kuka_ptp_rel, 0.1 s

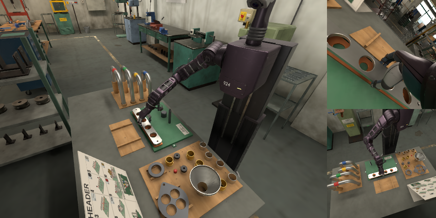R joints -21 50 0 98 32 -41 26, 369 -398 40, -1 1 -100, 98 -20 -2, 50, tips 13 8 105, 20 70 105, 5 70 106, -9 35 47, -18 35 42. Torso joints 761. Base. Camera 785 266 741, -53 -60 -60, -76 65 1

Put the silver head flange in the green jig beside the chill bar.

PTP_REL {A1 -0.13, A2 0.05, A3 0.01, A4 -0.24, A5 0.14, A6 0.33, A7 -0.14}
GRIP(35.0)
